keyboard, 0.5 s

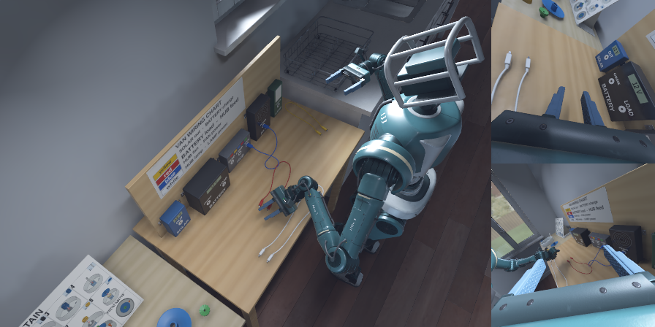R 308 978 1068, -86 16 -49, -45 23 87, 110. L -13 1213 619, -81 53 -25, -51 -41 76, 32. Base. Camera 1314, -6 81 58, 100 7 0

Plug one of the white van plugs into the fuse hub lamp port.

L> d13 f25 s59 k12 q9 l12
